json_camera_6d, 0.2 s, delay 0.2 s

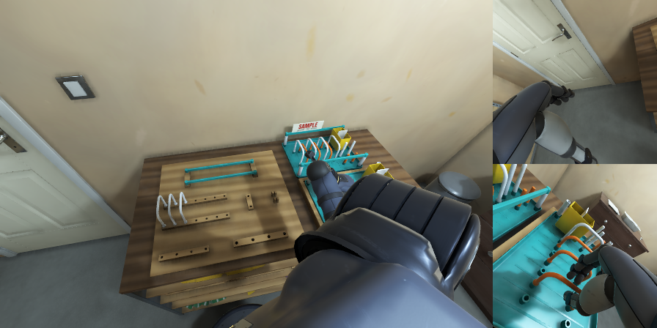R 353 113 779, 17 66 73, 96 -28 3, 18, tips 15 31 124, 23 64 126, 6 64 126, -10 40 66, -22 40 59. L -464 240 226, 0 66 75, 66 56 -50, 96, tips 15 12 123, 21 -106 124, 4 -106 125, -13 -107 122, -28 -104 102. Base. Head -41 49. Camera 758, 0 -66 -75
{"right": {"position": [0.353, 0.113, 0.779], "rotation": [-0.226, -0.698, 0.680, 0.960, -0.279, 0.032], "gripper": 0.018, "thumb": [0.015, 0.031, 0.124], "index": [0.023, 0.064, 0.126], "middle": [0.006, 0.064, 0.126], "ring": [-0.010, 0.040, 0.066], "little": [-0.022, 0.040, 0.059]}, "left": {"position": [-0.464, 0.240, 0.226], "rotation": [0.751, -0.497, 0.436, 0.661, 0.564, -0.495], "gripper": 0.096, "thumb": [0.015, 0.012, 0.123], "index": [0.021, -0.106, 0.124], "middle": [0.004, -0.106, 0.125], "ring": [-0.013, -0.107, 0.122], "little": [-0.028, -0.104, 0.102]}, "base": [0.000, 0.000, 0.000], "head": [-0.722, 0.850]}

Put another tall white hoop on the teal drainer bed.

{"right": {"position": [0.344, 0.093, 0.755], "rotation": [-0.261, -0.692, 0.673, 0.951, -0.305, 0.055], "gripper": 0.018, "thumb": [0.015, 0.030, 0.124], "index": [0.023, 0.063, 0.126], "middle": [0.006, 0.064, 0.126], "ring": [-0.009, 0.040, 0.065], "little": [-0.021, 0.040, 0.058]}, "left": {"position": [-0.464, 0.240, 0.226], "rotation": [0.751, -0.497, 0.436, 0.661, 0.564, -0.495], "gripper": 0.096, "thumb": [0.015, 0.012, 0.123], "index": [0.021, -0.106, 0.124], "middle": [0.004, -0.106, 0.125], "ring": [-0.013, -0.107, 0.122], "little": [-0.028, -0.104, 0.102]}, "base": [0.000, 0.000, 0.000], "head": [-0.721, 0.850]}
